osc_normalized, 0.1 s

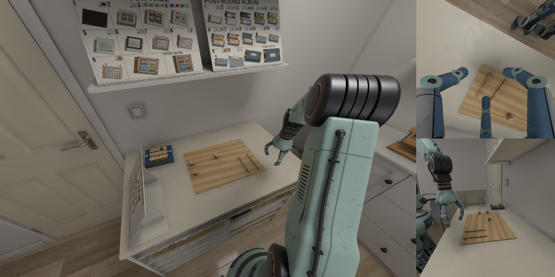R 371 -357 150, 1 0 -100, 10 99 0, 72, tips 0 -44 147, 38 22 147, -38 23 147. Base. Camera 47 177 722, 70 -29 -65, -39 -92 0

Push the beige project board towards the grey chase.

[0.000, 0.000, 0.000, 0.000, 0.000, 0.000, 0.00, 0.000, 0.000, 0.000, 0.000, 0.000, 0.000, 0.000, 0.000, 0.000, 0.000, 0.000, 0.000]
